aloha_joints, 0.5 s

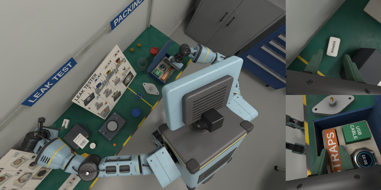R joints 106 48 -75 96 -65 76 -67, 507 -154 42, -21 60 -77, 94 34 1, 27. L joints 117 68 -71 40 -83 90 -70, 538 675 84, 26 -24 -93, -67 -75 0, 49. Torso joints 317. Base. Camera 272 278 1003, 18 -18 -97, -52 -85 6
[2.050, 1.182, -1.233, 0.691, -1.444, 1.578, -1.217, 0.44, 1.857, 0.838, -1.307, 1.671, -1.131, 1.327, -1.173, 0.24, 0.317, 0.000, 0.000, 0.000]

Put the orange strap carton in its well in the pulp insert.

[2.013, 1.183, -1.230, 0.700, -1.427, 1.548, -1.217, 0.44, 1.852, 0.834, -1.311, 1.666, -1.136, 1.328, -1.175, 0.38, 0.317, 0.000, 0.000, 0.000]
